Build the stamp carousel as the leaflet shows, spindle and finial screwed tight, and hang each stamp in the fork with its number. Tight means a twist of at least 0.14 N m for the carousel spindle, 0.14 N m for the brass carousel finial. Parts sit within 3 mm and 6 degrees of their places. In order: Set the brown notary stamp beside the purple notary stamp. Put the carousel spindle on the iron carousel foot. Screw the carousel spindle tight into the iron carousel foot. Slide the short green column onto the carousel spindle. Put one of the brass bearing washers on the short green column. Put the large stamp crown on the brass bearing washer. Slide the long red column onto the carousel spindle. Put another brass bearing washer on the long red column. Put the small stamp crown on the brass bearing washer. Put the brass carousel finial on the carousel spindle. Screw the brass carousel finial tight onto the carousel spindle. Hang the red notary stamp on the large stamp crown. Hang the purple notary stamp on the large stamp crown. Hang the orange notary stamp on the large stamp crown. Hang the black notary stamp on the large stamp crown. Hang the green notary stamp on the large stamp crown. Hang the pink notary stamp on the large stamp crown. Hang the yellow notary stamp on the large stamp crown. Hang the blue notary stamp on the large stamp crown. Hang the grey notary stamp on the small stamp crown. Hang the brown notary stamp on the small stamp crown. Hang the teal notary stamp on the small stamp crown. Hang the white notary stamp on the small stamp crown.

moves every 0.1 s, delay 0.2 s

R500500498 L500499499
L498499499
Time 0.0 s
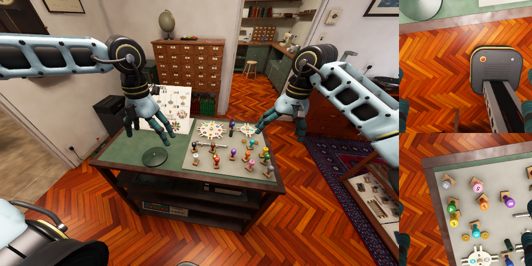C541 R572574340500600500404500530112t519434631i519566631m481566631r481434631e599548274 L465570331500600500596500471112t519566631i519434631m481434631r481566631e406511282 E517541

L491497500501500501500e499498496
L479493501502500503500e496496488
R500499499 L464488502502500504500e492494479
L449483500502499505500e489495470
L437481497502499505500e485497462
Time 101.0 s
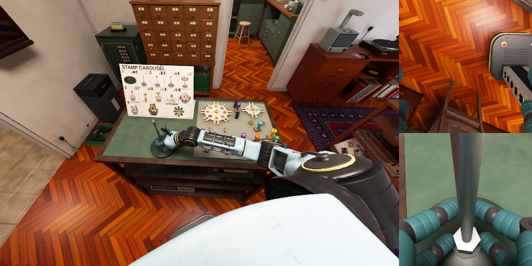C553 R454644347423558529535500594006t519490630i519511629m481520632r481482630e568603306 L377556238500600500590500544112t519566631i519434631m481434631r481566631e409514169 E474552

R501499500501519500500t500510495i500485492m500472487e485518473
R501499501500514500500t500501499i500494497m500480492r500516494
Rt500487502i500511502m500495497r500502499
Rt500477503i500523504m500506499r500491501
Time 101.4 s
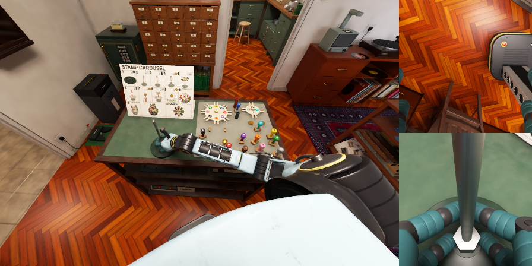C553 R454644347432558545555500584000t519495628i519506627m481520632r481483630e564611296 L377556238500600500590500544112t519566631i519434631m481434631r481566631e409514170 E474552

Rt500479503i500523504m500508499r500490501
Rm500509500r500490501
Ri500507501m500505500r500494501
Rt500499500r500498500
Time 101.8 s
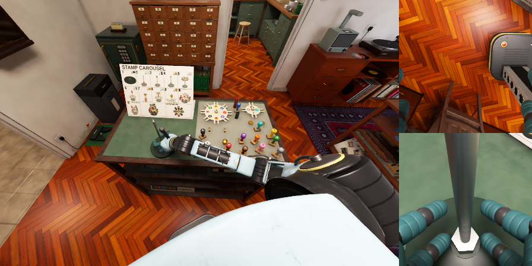C553 R454644348434558548558500581034t519474631i519524630m481524631r481476631e562612294 L377556238500600500590500544112t519566631i519434631m481434631r481566631e409514170 E474552

hold
Rt500501500r500501500
hold
Rt500501500i500499500
hold
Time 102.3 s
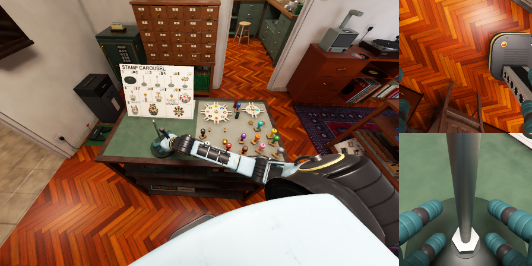C553 R454644348434558548558500581040t519472631i519528631m481527631r481472631e562612294 L377556238500600500590500544112t519566631i519434631m481434631r481566631e409514170 E474552

hold
R509495494
R516491489
R522487484
R526485484i500499500r500501500
R532478487501502500500t500504499i500494499m500494499r500506499
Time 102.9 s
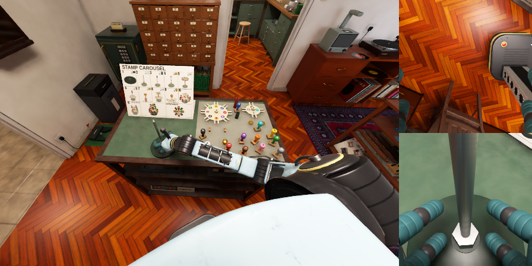C553 R456643347434558548558500581039t519472631i519527631m481527631r481473631e565612293 L377556238500600500590500544112t519566631i519434631m481434631r481566631e409514169 E474552

R539471494501505500500t500500501i500499500m500500501r500501500
R544462511500509500500t500503500i500495499m500495500r500505499e532489502
R547455528500513500500t500500501i500501501m500501501r500499501e527485510
R550453540500516500500r500499500e524483513
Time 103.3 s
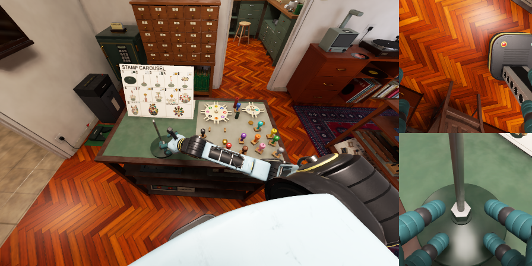C553 R467636342435558549560499580034t519474630i519525631m481525630r481476631e575612290 L377556238500600500590500544112t519566631i519434631m481434631r481566631e409514170 E474552

R554455546500517500500e523482513
R558461548501518500500i500501500e524481510
R561467549501518500500r500499500e525481508
R565474548501519500500e526480504
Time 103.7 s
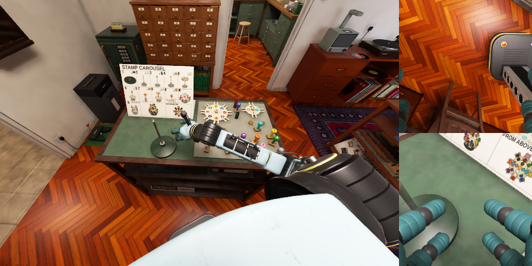C553 R481623351442558558570500571034t519474631i519525631m481525631r481476631e584606293 L377556238500600500590500544112t519566631i519434631m481434631r481566631e409514170 E474552

R568481548500519500500
R570489547500519500500
R572498546500519500500e523484494
R573505544501518500500e521486492
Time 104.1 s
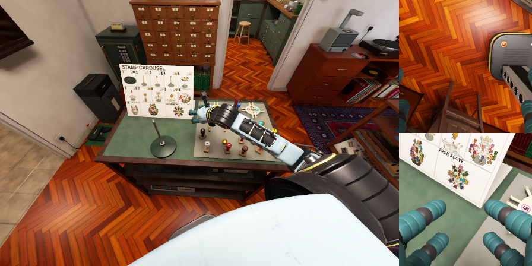C553 R504611370457557570585500553035t519474631i519525631m481526631r481475631e593599295 L377556238500600500590500544112t519566631i519434631m481434631r481566631e409514169 E474552

R574512541501518500500e518489490
R574519538501518499500e514493489
R573525536501518499500e509497490
R572531533501517499500e505501491
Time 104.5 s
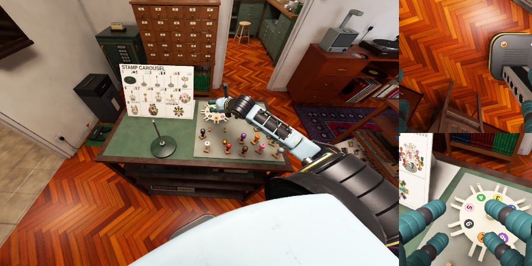C553 R528612385472557577594500535035t519474631i519526631m481526631r481475631e600594293 L377556238500600500590500544112t519566631i519434631m481434631r481566631e409514169 E474552

R568534529500516500500e501504492
R556533522500513500500e497507494
R541529515500510500500e495508496
R523520508e495507498
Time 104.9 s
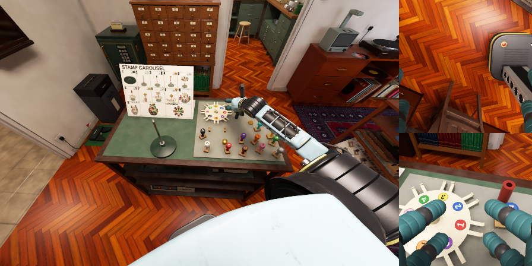C553 R552622397487557581599500516035t519474631i519526631m481526631r481475631e603593289 L377556238500600500590500544112t519566631i519434631m481434631r481566631e409514170 E474552

R511510503e497504499
Re498502500
hold
hold
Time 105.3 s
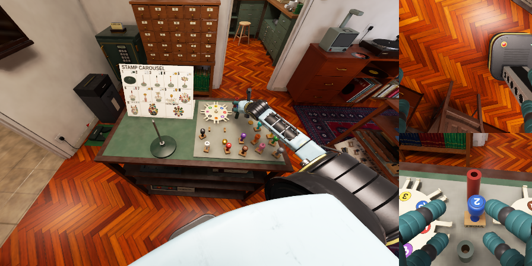C553 R562629401493557582600500508035t519474631i519526631m481526631r481475631e602595288 L377556238500600500590500544112t519566631i519434631m481434631r481566631e409514169 E474552

hold
R500507499
R499514498
R498521498
R499523498
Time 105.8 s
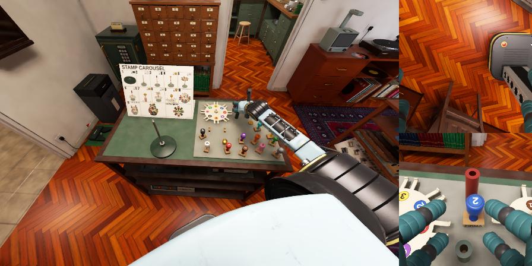C553 R563630401494557582600500508035t519474631i519526631m481526631r481475631e601596288 L377556238500600500590500544112t519566631i519434631m481434631r481566631e409514169 E474552

R500521499
R500517499e495505499
Re497502500
hold
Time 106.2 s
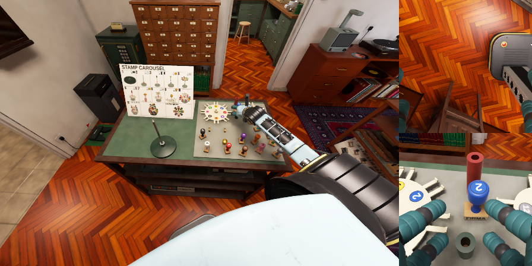C553 R563638401494557582600500508035t519474631i519526631m481526631r481475631e599599287 L377556238500600500590500544112t519566631i519434631m481434631r481566631e409514169 E474552

R501501499
Rt500506500i500494500m500494500r500506500
Ri500490500r500510500
Rt500506500i500495500r500505500
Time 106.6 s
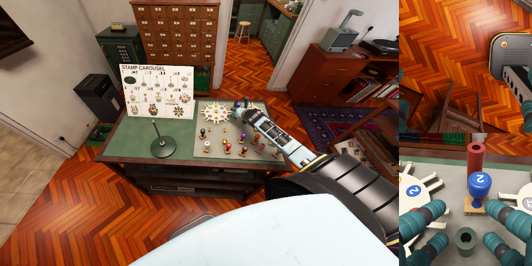C553 R562641401494557582600500508035t519474631i519526631m481526631r481475631e598599287 L377556238500600500590500544112t519566631i519434631m481434631r481566631e409514169 E474552

Rt500506500i500495500m500494500r500505500
Rt500502499m500498499r500501499
Rt500505498i500492498m500493498r500507498
Rt500506497i500489496m500490496r500511496
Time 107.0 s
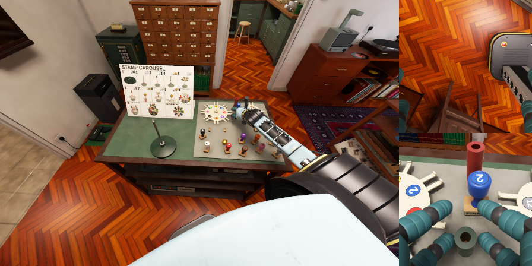C553 R562641401494557582600500507021t519481631i519519631m481520631r481481631e598600287 L377556238500600500590500544112t519566631i519434631m481434631r481566631e409514169 E474552

Rt500506498m500490497r500511497
Ri500494498
hold
hold
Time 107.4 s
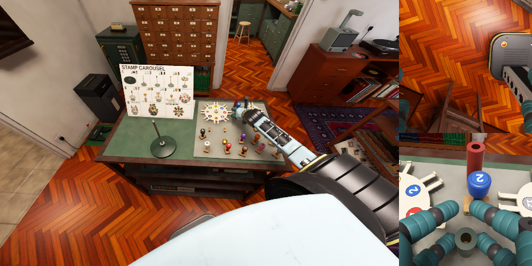C553 R563641401494557582600500507006t519488629i519510628m481517630r481484630e598600287 L377556238500600500590500544112t519566631i519434631m481434631r481566631e409514169 E474552

hold
hold
hold
R500499499
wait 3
R500490499
R500480499
R497469497
